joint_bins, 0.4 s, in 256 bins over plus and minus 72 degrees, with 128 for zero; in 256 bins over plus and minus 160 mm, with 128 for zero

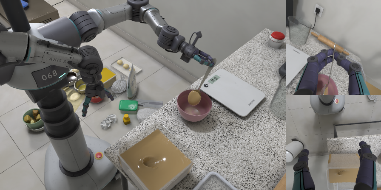R joints 140 -8 55 94 -33 -59 -22, 271 49 929, 0 0 -100, 0 100 0, 83, tips 0 -50 96, 8 49 97, -8 49 97. L joints 148 92 31 113 16 32 8, 424 392 986, 97 16 -17, 21 -90 39, 0, tips 0 4 96, 8 -3 96, -8 -3 95. Torso joints 241. Camera 717 -186 1512, -49 46 -74, 68 73 0

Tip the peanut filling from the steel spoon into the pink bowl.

128 128 128 128 128 128 128 255 128 128 128 128 128 128 128 128 128 120 118 120 143 88 150 145 0 128 127 126 128 127 129 128 127 130 128
